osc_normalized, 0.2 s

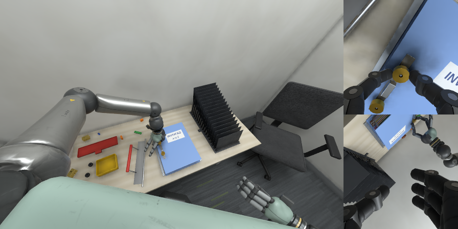R 272 -276 240, 68 69 -26, -41 65 64, 32, tips 0 -26 145, 23 23 147, 0 24 147, -23 24 146. L 466 158 74, 0 1 -100, 85 -52 -1, 21, tips 0 21 145, 23 -102 129, 0 -18 147, -23 -102 129. Base. Head 10 50. Camera 129 12 797, 63 11 -77, 17 -98 0

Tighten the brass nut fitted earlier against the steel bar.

[0.000, 0.000, 0.000, 0.000, 0.000, 0.000, 0.49, 0.000, 0.000, 0.000, 0.000, 0.000, 0.000, 0.000, 0.000, 0.000, 0.000, 0.000, 0.000, 0.000, 0.000, 0.000, 0.000, 0.000, 0.000, 0.94, 0.000, -0.141, -0.060, 0.000, 0.027, 0.020, 0.000, 0.192, -0.103, 0.000, 0.036, 0.030, 0.000, 0.000, 0.000, 0.000, 0.000]
